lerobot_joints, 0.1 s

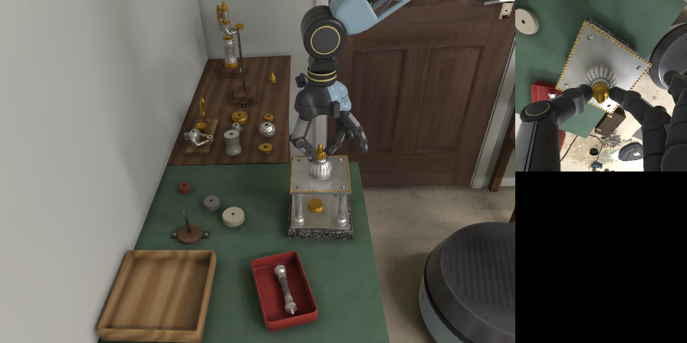R joints -52 35 -29 93 20 56 158, 657 378 219, 0 1 -100, -78 -63 -1, 21, tips 0 -24 176, 30 95 176, 0 21 178, -30 95 177. Torso joints 509. Camera 511 1175 808, 28 -73 -62, -95 -30 -8
{"j1.pos": -52.5, "j2.pos": 35.2, "j3.pos": -28.8, "j4.pos": 93.0, "j5.pos": 19.9, "j6.pos": 56.4, "j7.pos": 157.9, "grip.pos": 14, "thumb_x.pos": 0.0, "thumb_y.pos": -23.9, "thumb_z.pos": 175.5, "index_x.pos": 30.3, "index_y.pos": 94.5, "index_z.pos": 175.8, "middle_x.pos": 0.0, "middle_y.pos": 20.8, "middle_z.pos": 177.6, "ring_x.pos": -30.3, "ring_y.pos": 94.7, "ring_z.pos": 176.5, "t1.pos": 508.5}

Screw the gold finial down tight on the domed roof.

{"j1.pos": -51.3, "j2.pos": 34.8, "j3.pos": -27.1, "j4.pos": 92.9, "j5.pos": 18.7, "j6.pos": 56.4, "j7.pos": 151.8, "grip.pos": 15, "thumb_x.pos": 0.0, "thumb_y.pos": -24.6, "thumb_z.pos": 175.4, "index_x.pos": 30.3, "index_y.pos": 94.6, "index_z.pos": 175.7, "middle_x.pos": 0.0, "middle_y.pos": 21.5, "middle_z.pos": 177.5, "ring_x.pos": -30.3, "ring_y.pos": 94.6, "ring_z.pos": 176.6, "t1.pos": 508.6}
